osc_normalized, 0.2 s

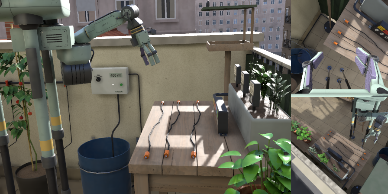R 561 172 214, 34 -8 -94, 21 -97 15, 91. Base. Camera 315 -1188 401, 15 96 -25, 99 -17 -4

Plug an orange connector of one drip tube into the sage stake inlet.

[0.212, -0.121, -0.045, -0.006, -0.200, -0.119, 0.15, 0.000, 0.000, 0.000]
